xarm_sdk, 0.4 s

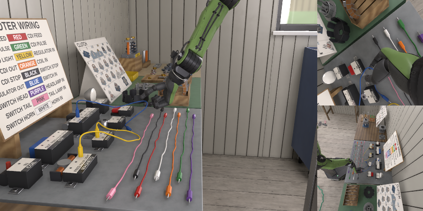R 267 -607 69, 80 -49 -34, -48 -19 -86, 11, tips 15 29 124, 15 65 125, 6 44 74, -10 40 66. Base. Camera 848 295 358, -56 -78 -28, -81 58 0
arm.set_servo_cartesian([267.5, -606.5, 68.6, -111.7, -22.9, -112.5])
arm.set_gripper_position(98)
arm.move_thumb(14.8, 28.5, 124.0)
arm.move_index(14.9, 65.4, 125.3)
arm.move_middle(6.3, 43.7, 74.4)
arm.move_ring(-9.9, 40.3, 65.9)
base.move(0.0, 0.0, 0.0)

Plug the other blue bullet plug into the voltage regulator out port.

arm.set_servo_cartesian([241.2, -586.6, 75.2, -114.4, -24.6, -114.2])
arm.set_gripper_position(92)
arm.move_thumb(14.8, 28.0, 123.9)
arm.move_index(14.7, 64.7, 125.2)
arm.move_middle(6.2, 43.8, 74.5)
arm.move_ring(-9.9, 39.9, 65.6)
base.move(-0.3, 0.0, 0.0)
